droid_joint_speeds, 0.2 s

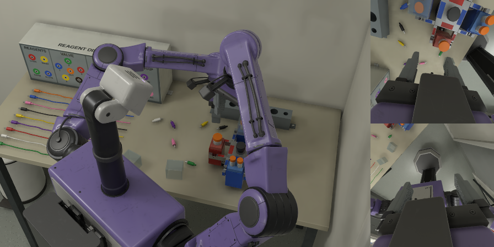R joints 165 30 66 87 32 -148 115, 332 -129 561, 0 0 -100, 0 -100 0, 94. L joints 113 29 68 81 -38 -100 23, 567 140 224, 0 0 -100, -82 -58 0, 57. Torso joints 749. Base. Camera -316 -648 1414, 47 50 -72, 72 -70 -2

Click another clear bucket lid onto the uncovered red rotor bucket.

[-0.07, -0.05, 0.00, -0.07, -0.04, 0.00, -0.03, 0.00, -0.06, -0.03, 0.00, -0.12, 0.00, -0.01, -0.08, 0.39, 0.000, -0.213, -0.004, 0.21]
